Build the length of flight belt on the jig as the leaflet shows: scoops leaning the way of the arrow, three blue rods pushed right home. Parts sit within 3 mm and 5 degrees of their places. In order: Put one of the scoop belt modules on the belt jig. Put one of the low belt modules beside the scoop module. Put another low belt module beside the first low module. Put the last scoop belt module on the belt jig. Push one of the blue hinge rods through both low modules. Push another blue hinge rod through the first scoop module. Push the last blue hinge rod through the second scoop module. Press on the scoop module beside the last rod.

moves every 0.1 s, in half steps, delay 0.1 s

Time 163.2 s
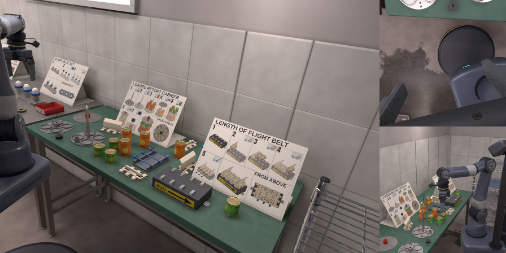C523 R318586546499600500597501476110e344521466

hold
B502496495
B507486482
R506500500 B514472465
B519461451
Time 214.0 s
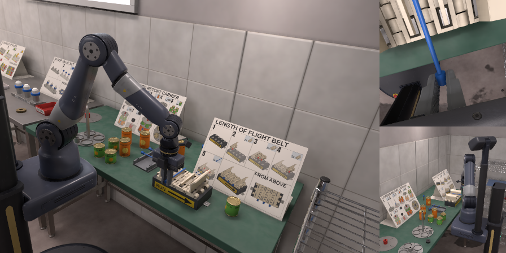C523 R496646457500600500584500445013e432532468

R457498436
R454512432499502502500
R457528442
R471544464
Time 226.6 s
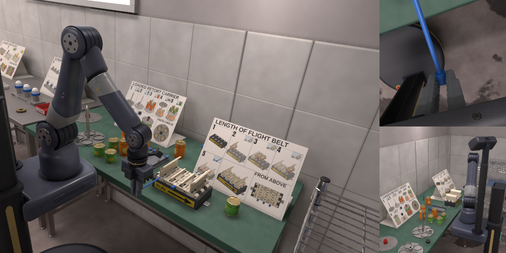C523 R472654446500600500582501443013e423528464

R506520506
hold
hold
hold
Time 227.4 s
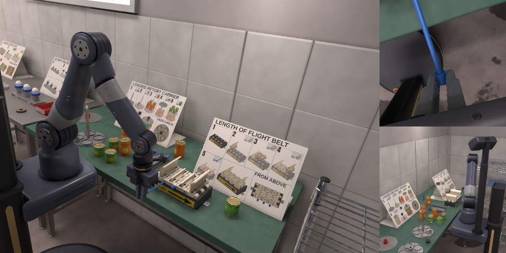C523 R475659449500600500583500444013e428531463

R508500513
R510500514
R512500519
R515498524
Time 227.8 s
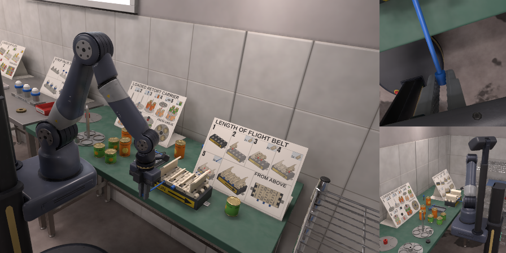C523 R477659452500600500583500444013e429531465

R521498531
R525498537
R526500539
R528500540
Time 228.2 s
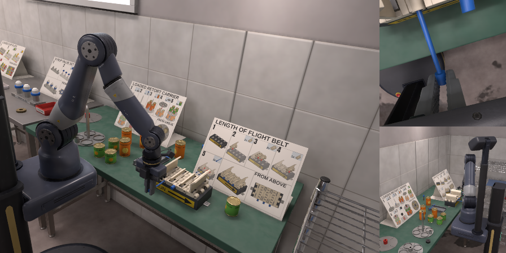C523 R482658459500600500583500444013e432532468

R527500542
R527498542
R523498536
R520500533
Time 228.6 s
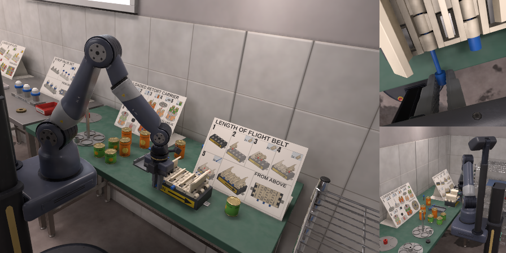C523 R488658469500600499583500444013e436534473

R515500524503500499500
R513498517
R508498513
R506498513
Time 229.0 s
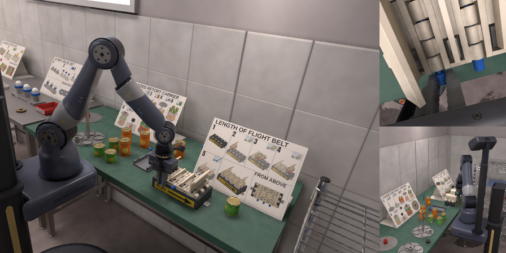C523 R491659473500600500583500444013e437534474

R504498508
hold
hold
R503498503501500498513
hold
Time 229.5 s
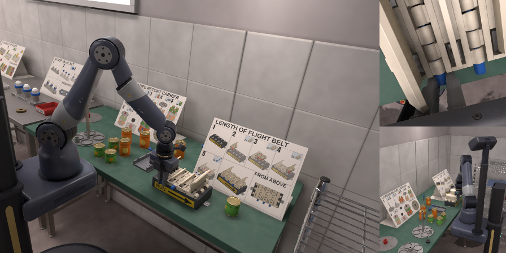C523 R491659474500600500583500444013e437535475

hold
R499500502
hold
hold
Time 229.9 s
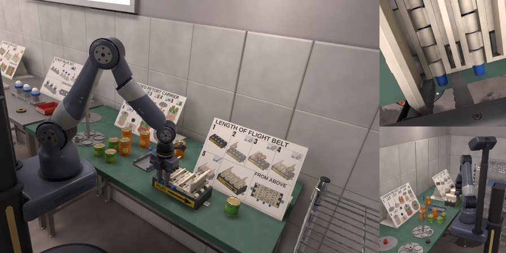C523 R492658474500600501583500444026e437535475

R495482496
R491462490500500500505
R485442484
R479430486
R471420509499506502500
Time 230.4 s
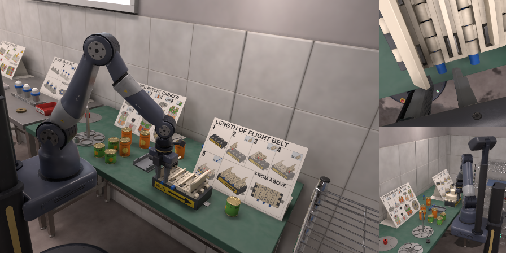C523 R490651472500600501583500444031e431531474

R464418536499514502500
R462434569500530500500
R465454596500544500500
R470474613500552500500
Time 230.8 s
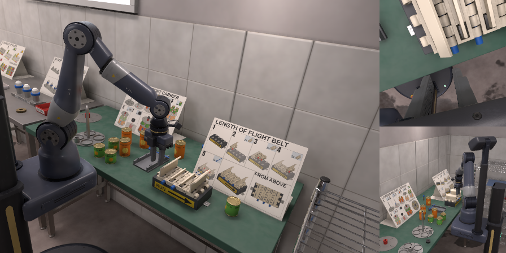C523 R483635480500600500576500434031e416525477

R473490616500558500500
R475500621502562501500
R479504622502562501500
R479508622502566501500
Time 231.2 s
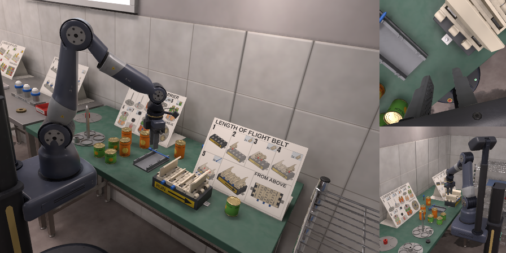C523 R476631508500600500537499407031e411524485

R479512622503570499500
R478520620503572499500
R479524616503574499500
R480530610502572501500
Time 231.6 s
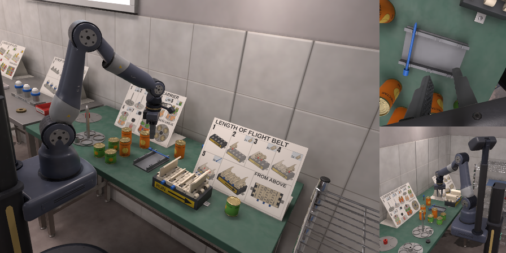C523 R472633530500600499492499400031e414526492

R480534601502564501500
R486536574503546499500
R492538546503530499500
R497538520
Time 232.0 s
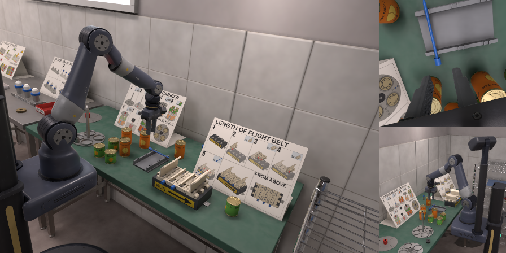C523 R467640551500600499449499414031e419531504

R500536506502504501500
R500522500
hold
hold
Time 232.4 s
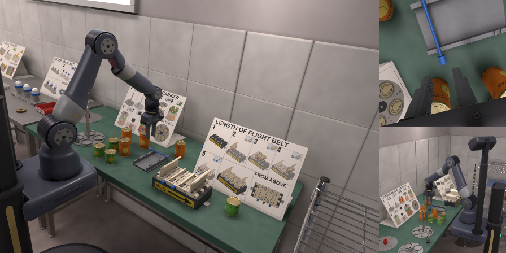C523 R467647554500600500443500418031e422533508

R499512497
R499530497
R499548497
R500558500
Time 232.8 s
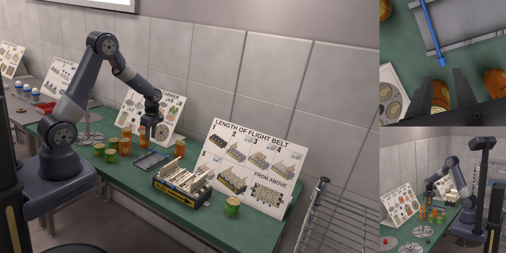C523 R467651554500600500443500418031e423534510

R498560499
R498548499
R501534498
R501524498
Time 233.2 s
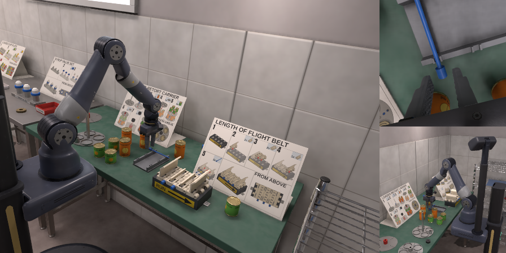C523 R467663554500600500443500418031e428539515

R499512497
hold
hold
R500500500500498500470
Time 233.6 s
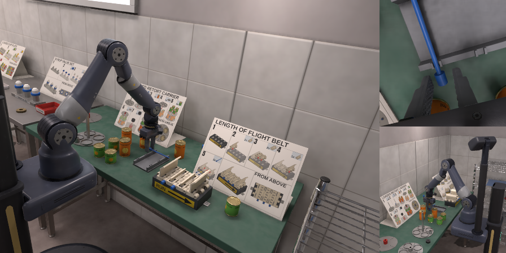C523 R467666554500600500443500418031e430541516

hold
R501498498500500500500
R499498497
hold
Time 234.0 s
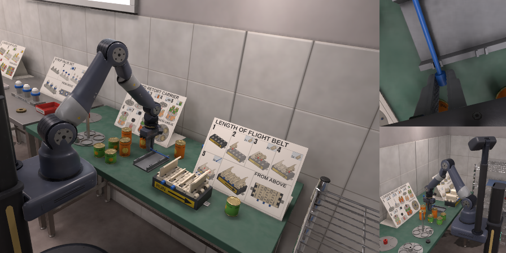C523 R467666554500600500444500417014e430541516

hold
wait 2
R500480500
R501456498
R502432488500496500500
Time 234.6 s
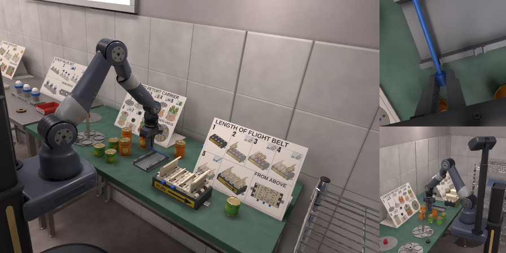C523 R467663554500600500444500417013e429540516

R504420472500492500500
R507422439500480500500
R512432409500468500500
R515444388500462500500
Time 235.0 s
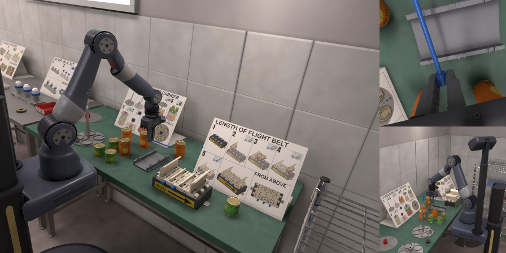C523 R468647545500600501453501412013e422532506

R515458382497458501500
R517468381497454501500
R520474380497454501500
R521480378498456499500
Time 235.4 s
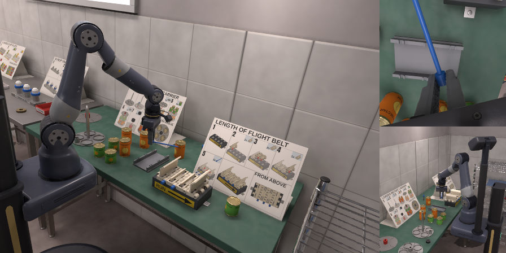C523 R472638520500600501484501401013e415526490

R521486376498456499500
R520492373498458499500
R521498376497460501500
R521502376497462501500
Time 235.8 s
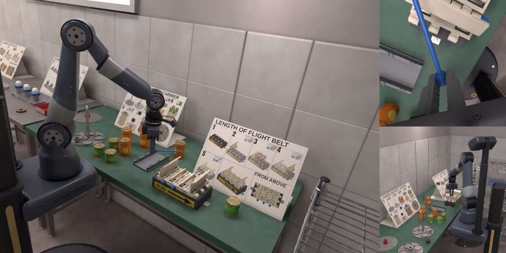C523 R477635493500600501516501401013e412524481

R522506374498462499500
R523512377498462499500
R523516377498462499500
R525522377498460499500
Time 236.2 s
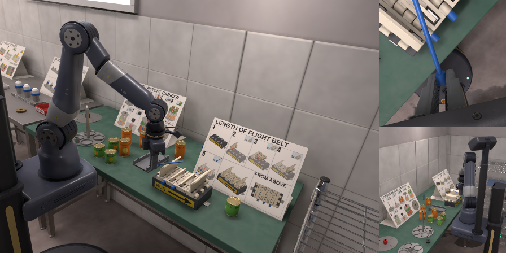C523 R482637466500600501544501410013e416525474

R528530380498458499500
R533544386497454501500
R534556395497452501500
R532564422498458499500
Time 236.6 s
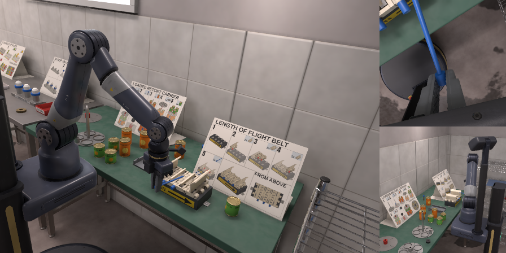C523 R490646438499600501573501432013e430532460

R528564453499468497500
R521554484498482499500
R512542502498494499500
R505522508
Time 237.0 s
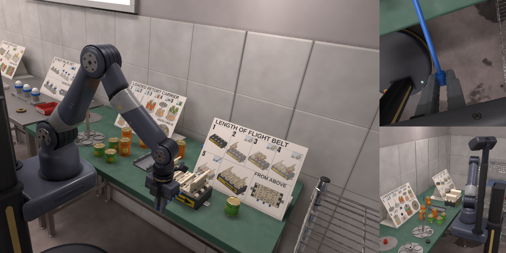C523 R494657433500600500583501444013e438538455

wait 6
R499500502
hold
hold
hold
R502498505
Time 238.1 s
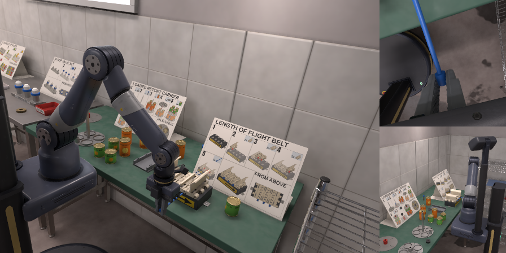C523 R495659434500600500583500444013e440539455

R507498511
R509498516
R509500516
R509500516
